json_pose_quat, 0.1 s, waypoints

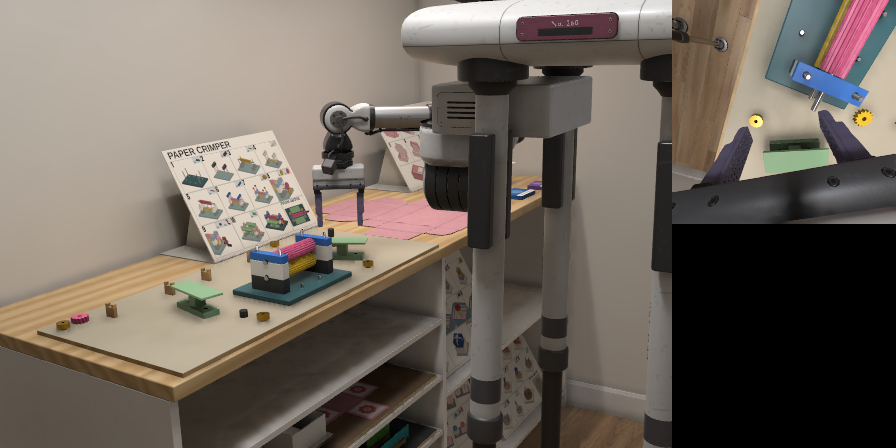R 590 -130 987, 0 1 -100, 82 57 1, 76. Base. Camera -369 1233 1381, 56 -79 -23, -82 -57 -4
{"arm": {"position": [0.590, -0.130, 0.987], "rotation": [0.001, -0.462, -0.887, -0.004], "gripper": 0.076}, "base": [0.000, 0.000, 0.000]}

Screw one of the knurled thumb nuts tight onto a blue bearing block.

{"arm": {"position": [0.570, -0.164, 0.964], "rotation": [0.001, -0.295, -0.955, -0.004], "gripper": 0.046}, "base": [0.000, 0.000, 0.001]}
